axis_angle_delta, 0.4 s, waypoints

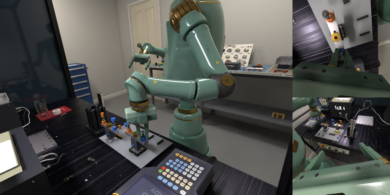R 321 -109 295, 23 82 -53, 97 -19 13, 110. L 218 438 105, -1 0 -100, -94 -35 1, 17. Base. Camera 109 954 450, 15 -93 -33, -99 -13 -8

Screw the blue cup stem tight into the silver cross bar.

right position: -0.1 0.0 -0.1; rotation: 0.97 0.24 -0.06 0.1
left position: 0.0 0.0 -0.1; rotation: -0.02 0.00 -1.00 23.4; gripper: 0.0
